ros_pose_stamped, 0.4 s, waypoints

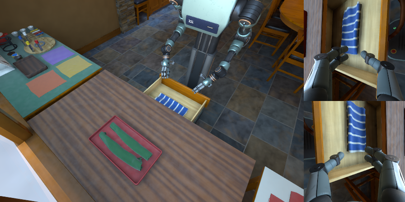R 258 -148 817, 51 41 -76, 83 0 56, 50, tips 0 -34 146, 12 33 147, -12 33 147. L 240 134 807, 54 -42 -73, -80 0 -60, 29, tips 0 24 146, 12 -23 146, -12 -22 146. Base. Camera 1111 364 1724, -49 -38 -78, -62 79 0
right_pose: {position: {x: 0.2576, y: -0.1481, z: 0.8166}, orientation: {x: 0.618, y: 0.705, z: 0.343, w: 0.063}}
right_gripper: {position: 0.0499}
right_thumb: {thumb_x: 0.0000, thumb_y: -0.0342, thumb_z: 0.1455}
right_index: {index_x: 0.0115, index_y: 0.0328, index_z: 0.1466}
right_middle: {middle_x: -0.0115, middle_y: 0.0327, middle_z: 0.1467}
left_pose: {position: {x: 0.2400, y: 0.1336, z: 0.8067}, orientation: {x: -0.606, y: 0.704, z: -0.363, w: 0.072}}
left_gripper: {position: 0.0295}
left_thumb: {thumb_x: 0.0000, thumb_y: 0.0241, thumb_z: 0.1455}
left_index: {index_x: 0.0115, index_y: -0.0228, index_z: 0.1462}
left_middle: {middle_x: -0.0115, middle_y: -0.0223, middle_z: 0.1463}
base: {forward: 0.0000, left: 0.0000, turn_left: 0.000}

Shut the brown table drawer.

right_pose: {position: {x: 0.2566, y: -0.1482, z: 0.8170}, orientation: {x: 0.618, y: 0.705, z: 0.343, w: 0.063}}
right_gripper: {position: 0.0494}
right_thumb: {thumb_x: 0.0000, thumb_y: -0.0340, thumb_z: 0.1455}
right_index: {index_x: 0.0115, index_y: 0.0325, index_z: 0.1466}
right_middle: {middle_x: -0.0115, middle_y: 0.0324, middle_z: 0.1466}
left_pose: {position: {x: 0.1618, y: 0.1284, z: 0.7997}, orientation: {x: -0.581, y: 0.698, z: -0.402, w: 0.118}}
left_gripper: {position: 0.0183}
left_thumb: {thumb_x: 0.0000, thumb_y: 0.0156, thumb_z: 0.1455}
left_index: {index_x: 0.0115, index_y: -0.0164, index_z: 0.1463}
left_middle: {middle_x: -0.0115, middle_y: -0.0159, middle_z: 0.1464}
base: {forward: -0.0002, left: 0.0000, turn_left: 0.000}
